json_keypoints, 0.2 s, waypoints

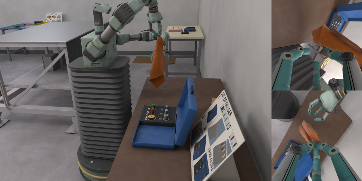R 446 -35 449, 17 20 -97, 98 7 18, 0, tips 0 -10 148, 3 6 149, -7 4 148. L 429 64 218, -13 -73 -67, 74 -52 43, 40, tips 0 28 147, 24 -14 147, -24 -14 146. Base. Camera 601 -1601 735, -19 90 -40, 98 19 -4
{"right": {"points": [426.1, -58.6, 564.9, 436.1, -35.7, 447.1, 455.8, -34.3, 450.7], "thumb": [0.0, -9.5, 147.9], "index": [3.3, 6.0, 148.6], "middle": [-6.7, 3.9, 148.3]}, "left": {"points": [444.4, 152.6, 298.3, 451.3, 49.1, 230.9, 407.0, 79.9, 205.6], "thumb": [0.0, 28.0, 146.9], "index": [24.1, -13.8, 146.8], "middle": [-23.9, -14.1, 146.5]}, "base": [0.0, 0.0, 0.000]}

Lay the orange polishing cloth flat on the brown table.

{"right": {"points": [426.1, -58.6, 564.9, 426.8, -36.5, 445.4, 465.1, -33.8, 452.5], "thumb": [0.0, 11.1, 136.3], "index": [-19.1, -11.0, 130.0], "middle": [15.9, -9.5, 131.2]}, "left": {"points": [407.5, 141.2, 277.0, 429.3, 33.6, 220.1, 379.5, 53.9, 194.0], "thumb": [0.0, 28.5, 146.9], "index": [23.6, -13.9, 146.7], "middle": [-24.2, -14.3, 146.6]}}
